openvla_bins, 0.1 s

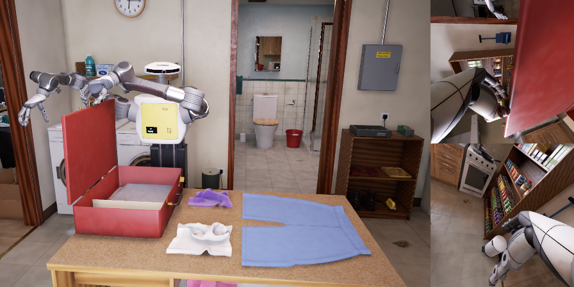R -946 -113 1785, -1 96 27, -57 21 -79, 104, tips 9 -10 133, 25 112 135, 7 113 135, -11 113 131. L -548 -178 1490, -8 77 -63, 100 4 -8, 17, tips 16 -34 134, 25 -67 135, 6 -67 135, -11 -67 131. Base. Camera 729, 1 -96 -27

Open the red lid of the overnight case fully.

128 128 128 128 128 128 255 128 128 128 128 128 128 128 128 128 128 128 128 126 128 128 129 128 127 32 128 128 128 128 128 128 128 128 128 128 128 128 128 128 128
